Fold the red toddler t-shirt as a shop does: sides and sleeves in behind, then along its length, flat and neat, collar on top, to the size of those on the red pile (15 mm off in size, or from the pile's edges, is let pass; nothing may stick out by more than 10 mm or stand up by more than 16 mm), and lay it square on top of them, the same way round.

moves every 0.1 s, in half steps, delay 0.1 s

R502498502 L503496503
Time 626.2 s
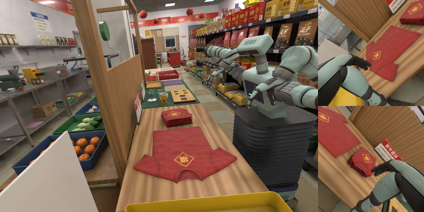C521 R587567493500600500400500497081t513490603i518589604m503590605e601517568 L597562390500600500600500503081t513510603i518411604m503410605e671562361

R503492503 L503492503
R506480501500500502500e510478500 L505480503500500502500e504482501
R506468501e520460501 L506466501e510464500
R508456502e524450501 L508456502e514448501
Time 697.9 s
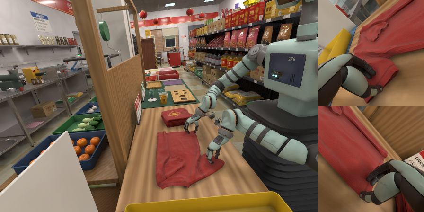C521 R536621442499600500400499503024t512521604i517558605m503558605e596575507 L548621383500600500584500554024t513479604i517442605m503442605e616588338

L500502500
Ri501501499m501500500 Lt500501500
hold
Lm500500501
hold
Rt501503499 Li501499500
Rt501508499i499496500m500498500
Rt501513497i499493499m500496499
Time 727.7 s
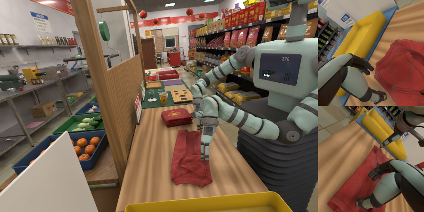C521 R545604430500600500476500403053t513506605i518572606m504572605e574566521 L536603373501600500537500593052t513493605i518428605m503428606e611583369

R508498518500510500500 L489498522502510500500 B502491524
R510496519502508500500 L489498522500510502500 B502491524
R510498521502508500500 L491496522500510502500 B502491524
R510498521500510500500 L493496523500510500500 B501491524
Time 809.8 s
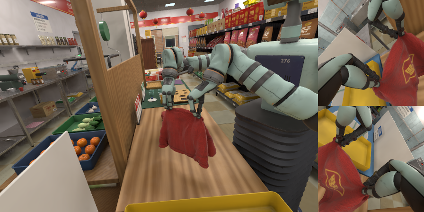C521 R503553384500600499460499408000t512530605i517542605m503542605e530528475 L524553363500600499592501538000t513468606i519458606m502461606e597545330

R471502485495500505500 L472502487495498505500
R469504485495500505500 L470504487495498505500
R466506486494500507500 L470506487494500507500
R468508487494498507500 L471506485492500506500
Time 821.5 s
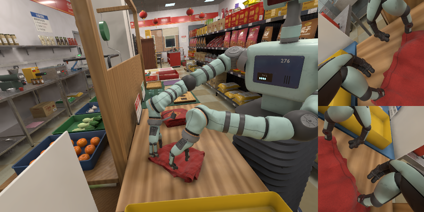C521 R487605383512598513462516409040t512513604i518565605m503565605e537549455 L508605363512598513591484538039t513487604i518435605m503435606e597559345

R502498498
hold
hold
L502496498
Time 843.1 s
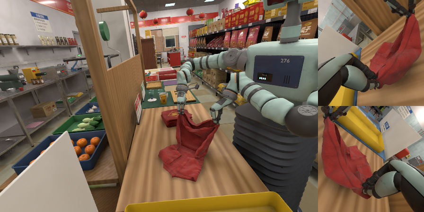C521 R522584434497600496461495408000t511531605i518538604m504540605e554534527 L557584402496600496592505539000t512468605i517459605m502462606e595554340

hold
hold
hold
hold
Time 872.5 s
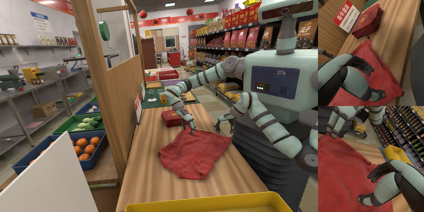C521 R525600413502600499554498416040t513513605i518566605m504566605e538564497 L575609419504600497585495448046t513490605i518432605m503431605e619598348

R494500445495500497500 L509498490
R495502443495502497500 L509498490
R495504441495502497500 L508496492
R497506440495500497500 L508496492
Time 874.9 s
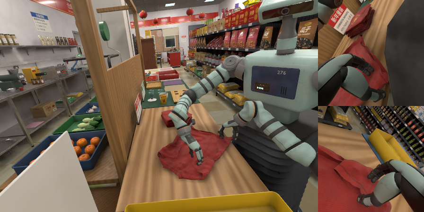C521 R527616379505600495536494407040t513513605i518566605m504566605e539575469 L579618416503600497581496441046t513490605i518432605m503431605e626599341

R503514497502502502500 L502510500
R502510498 L502506500
L502502500
hold
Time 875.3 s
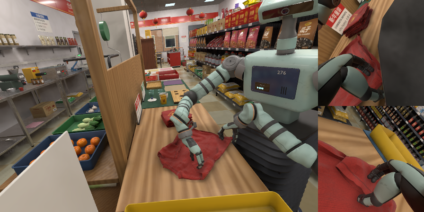C521 R527619378504600496535495407040t513513605i518566605m504566605e540577469 L579620416503600497580496440045t513490605i518432605m503431605e627600340

hold
R504498501502500502500t500501500i500499500m500499500 L504500501502502502500t500499500i500501501m500501500
Rt500505500i500495500m500495500 Lt500495500i500505500m500505500
R504498499502500502500 L502500500m500505500
Rt500505500i500495500m500495500 L502502500502500500500t500495500i500505500m500505500
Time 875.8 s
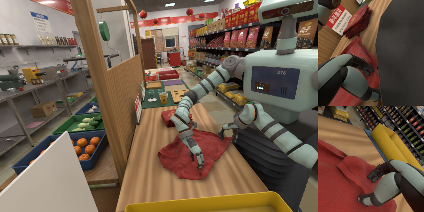C521 R528619378503600497535496407035t513516605i518563605m504563605e540576469 L579620416502600498580498439041t513487605i517434605m503434605e627600340

R502498498502500500500t500504500i500496500m500495500 Lt500495500i500505500m500505500
Rt500504500i500496500m500495500 Lt500496500i500505500m500505500
R502496500t500504500i500496500m500495500 Lt500495500i500505500m500505500
Rt500505500i500496500m500495500 Lt500495500i500505500m500505500
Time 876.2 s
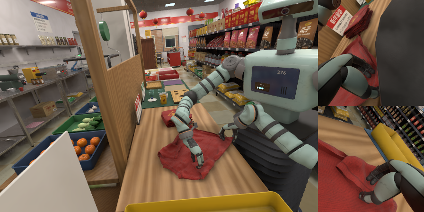C521 R528620378503600498535497407025t513520605i518558605m504557605e540576468 L579620416501600499580499439030t513482605i517439605m503440605e628600339

Rt500505500i500496500m500495500 Lt500495500i500505500m500505500
Rt500505500i500496500m500495500 Lt500495500i500505500m500505500
Rt500505500i500495500m500495500 Lt500495500i500505500m500505500
Rt500505500i500495500m500495500 Lt500494500i500505500m500505500
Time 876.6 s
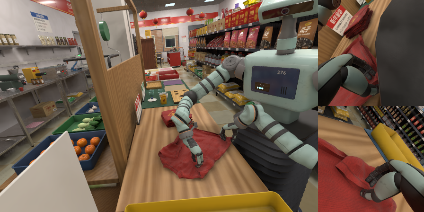C521 R528620378503600498535497407014t513526605i518553605m504551605e540576468 L579620416501600499580499439019t513477605i517444605m503445605e628600339

Rt500505500i500495500m500495500 Lt500494500i500506500m500505500
Rt499505500i500495500m500495500 Lt500494500i500506500m500505500
Rt499506500i500495500m500495500 Lt500494500i500506500m500505500
Rt500506500i500494500m500494500 Lt500494500i500506500m500505500
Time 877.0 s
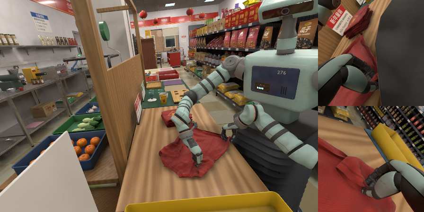C521 R528620378503600498535497407004t513531605i518548606m504546606e540576468 L579620416501600499580499439007t513470605i517450606m503451605e628600339

Rt500507499i500494499m500494499 Lt500493500i500507500m500505500
Ri500492498m500493499 Lt500492499i500508499m500506500
Rt500509497i500495498m500496498 Lt500491498m500506499
Rt501517495i499491497m500494497 Lt501493498i500505498m500502499
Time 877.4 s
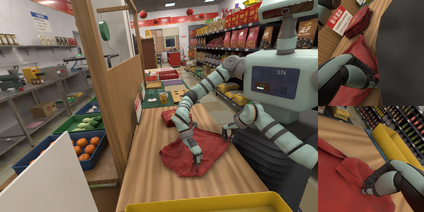C521 R528619378503600498535497407001t513530606i518544606m504543607e540576468 L579620416501600499580499439001t512468606i518454607m503455606e627600339

Rt502524491i498487495m500492495 Lt501485496i499509497m500504498
Rt502527490i498485494m500491495 Lt502478492i499513494m501507496
Ri499484493m501491495 Lt503473489i498516493m501509495
L502500498m501509496
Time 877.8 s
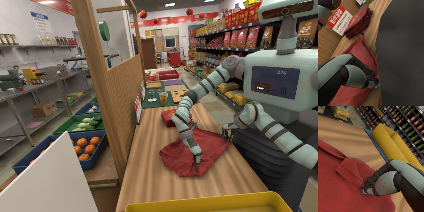C521 R528619378503600498535497407000t512531606i517544606m502542606e540576468 L579620416501600499580498439000t512468606i519455606m504455606e627600339

R500494500 L502496500498500500500
R500488502 L502490500
R499482504498500500500 L500484502497500497500t503473490
R497476505 L499478504495500495500
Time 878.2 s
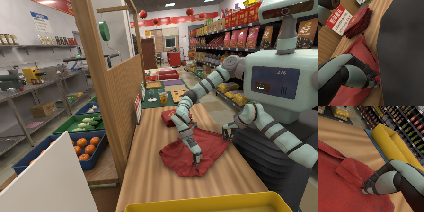C521 R527618378503600497535497407000t512531606i516544606m504543607e539575469 L579619416502600497580497439000t511467606i521458605m504454607e626599340

R494474507498498498500 L497474503495500495500
R492472508497498497500 L497474505495500495500t505474490i495514494m500511495
R491472510497500497500 L495476505495500495500
R491474512497500497500 L492476506495500495500
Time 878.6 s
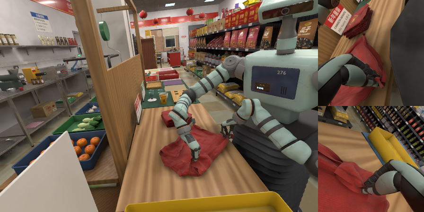C521 R526613380504600496536494407000t512531606i516544606m504543607e538573471 L578614417506600494579492440000t510466606i520458605m504454607e620597344

R489476512497500497500m500490495 L494478509495500497500t505473490
R491478510497500495500 L494482509497500497500
R494484509 L494486507498500498500
R495488505498500498500 L497490505498500498500i496515493
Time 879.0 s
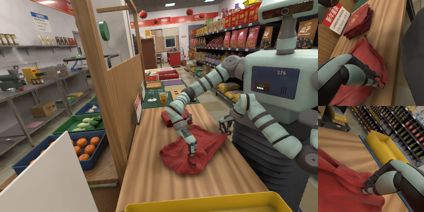C521 R523608382507600493536491407000t512531606i516544606m501542606e537571473 L576611418509599491579487440000t510466606i520458605m504455607e615595347

hold
R502496502 Lt505473490
hold
hold
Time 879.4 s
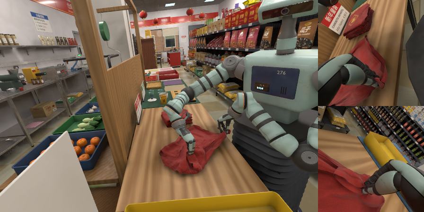C521 R523608383508599493536490407000t512531606i516544606m501542606e537571473 L576610419510599490579486440000t510466606i519458606m504454607e615595347

hold
hold
R505500495502500502500
R508502492
R511506488503502503500
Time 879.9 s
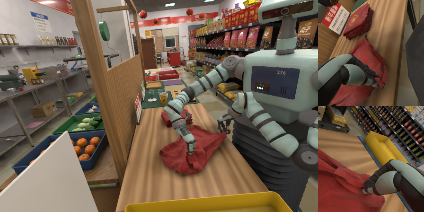C521 R523608382507600493536491407000t512531606i516544606m501542606e537571472 L576610419510599490579486440000t510466606i519458606m504454607e615595347

R514508485503502505500
R516510483503500505500
R516514483503500505500
R516516485
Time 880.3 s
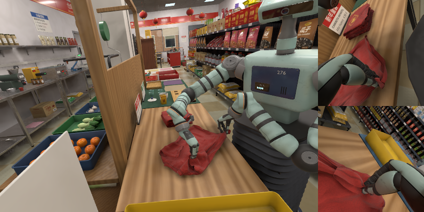C521 R526611379504600496536495407000t512531606i516544606m501542606e537572469 L576610419510599490579486440000t510466606i519458606m504454607e615595347

R513518487502500502500e510514482
R511518488502500502500e510514482
R510516490502500502500
R510512494
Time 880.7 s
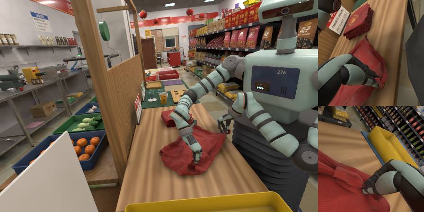C521 R528616376502600497536497407000t512531606i516544606m501542606e539575467 L576610419510599490579486440000t510466606i519458606m504454607e615595347

R505506495
R505502497
hold
R502498500 L502496500
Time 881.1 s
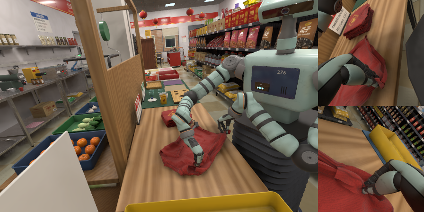C521 R528617375502600497536497407000t512531606i516544606m501542606e540576466 L576610419510599490579486440000t510466606i519458606m504454607e615595347

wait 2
R502496500t503525490i501486494m503493496
R502494502t502512495i501496498m502501498
R502492502t501495498i502510500m500513499
R502492500t500486498i501518500m500518499
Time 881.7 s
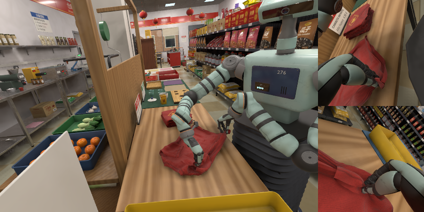C521 R528617376502600497536497407005t513531605i518549606m503549605e540575466 L576610419510599490579486440000t510466606i519458606m504454607e615595347

R500492500502500500500t500483499i500517499m501518500
R500492502t500488500i500510499m501510500
R502494500t500495500i500503499m500503500
hold
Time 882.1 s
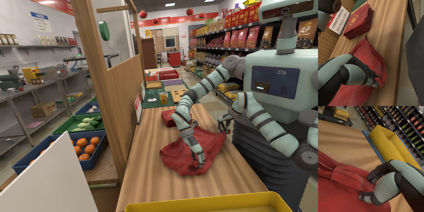C521 R528616376502600498536497407033t513517604i518562605m503562605e539575466 L576610419510599490579486440000t510466606i519458606m504454607e615595347

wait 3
R502502500 L505502497
R504508501 L508506494503500503500
R504510501502500502500 L510506492
R502508500 L512506492503500505500
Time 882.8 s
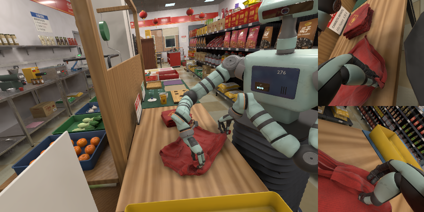C521 R528617376502600498536498407033t513517604i518562605m503562605e540575466 L577611418509599492579488440000t510466606i519458606m504454607e617596346

R502508500502500502500 L512506492503498505500
R504508501 L510506492503500503500
R504504501502500500500 L507502497
L504500499500500500500
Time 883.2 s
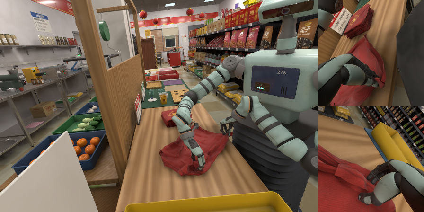C521 R528620376501600499536499407033t513517604i518562605m503562605e540576466 L578613417506600494579491440000t510466606i519458606m504454607e620597343

hold
Rm501500500
Rt500497500i500503500m501504500
Rt500491500i500509500m501511500
R502498498t500486500i500514500m500518499 L502500498
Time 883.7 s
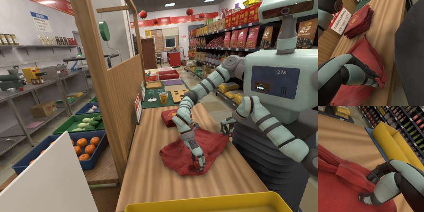C521 R528620376501600500536500407039t513514604i518565605m504565605e540576466 L578613417507600494580491440000t510466606i519458606m504454607e621597343

R503498497t500484500i500516500m500522499 L505502497
R505498495m500519498 L505502497502500502500
R506496493500500502500i500505500m500510499 L505502497
R504496493m500498501 L507502495
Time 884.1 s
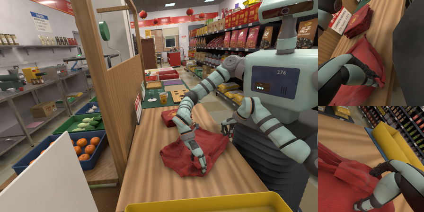C521 R529620375500600500536500407073t513499604i518581605m504588604e540576465 L579614416506600495580492440000t510466606i519458606m504454607e622598342

R504498493m499494501 L507502495502500502500
R506498493m499494501 L505502497
R506498493 L505504497502500500500
R506498493 L507504495
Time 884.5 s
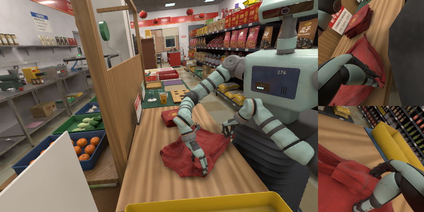C521 R529620373500600500536500407071t513498604i518581605m503582605e540576464 L580615415505600496580494440000t510466606i519458606m504454607e624598341

R504496493 L507502495502500502500
R503496495 L505502497
R505498495 L504502499
L504500499
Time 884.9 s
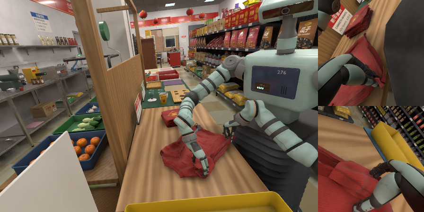C521 R530620372500600500536500407071t513498604i518581605m503581605e540576462 L581616414504600496580495440000t510466606i519458606m504454607e626599340

hold
hold
Rm501500500
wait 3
R502500500
hold
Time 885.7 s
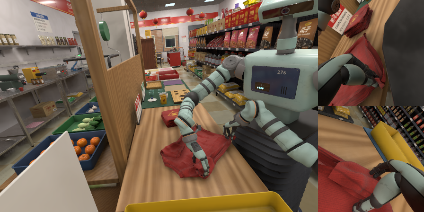C521 R530620372500600500536500407071t513498604i518581605m504581605e541576462 L581617414504600496580495440000t510466606i519458606m504454607e626599339

Rm499500500
R502500500
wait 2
Rt500498500i500503500m500502501
R502500498t500492499i500508499m500509501
R503500497t500490498i500510498m500511501
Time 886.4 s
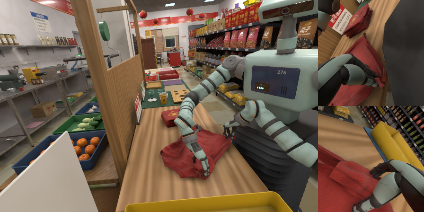C521 R530621372500600499536499407076t513495604i518584605m503583605e541576462 L581617414504600496580495440000t510466606i519458606m504454607e626599339

R503500495t500491498i500506499m500511500
R503500495t500497499i500501500m500508499
R504500493t500501501
R506500493
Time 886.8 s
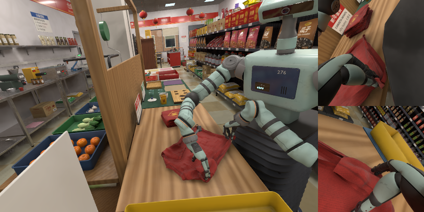C521 R530621371500600499536499407081t513488603i518590604m503593605e541576461 L581617414504600496580495440000t510466606i519458606m504454607e626599339

R505500495m500501499
R503500497
Rm500499500
hold
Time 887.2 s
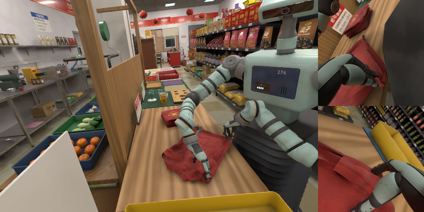C521 R531621370500600499536499407081t513489603i518589604m504592604e541576460 L581617414504600496580495440000t510466606i519458606m504454607e626599339

Rm500498500
Rm500498501
Rm500498501
Rm499497501
hold
R502500500m499497501
Rm500497501
R502490500502500500500m500496501
R502480500
R504474501502500500500
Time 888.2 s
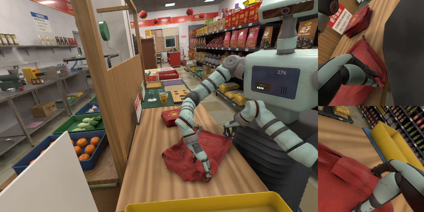C521 R531619370500600500536500407081t513490603i518589604m503588606e540575460 L581617414504600496580495440000t510466606i519458606m504454607e626599339

R504472501m500501500
R502478500
R502490500 L502498500
hold
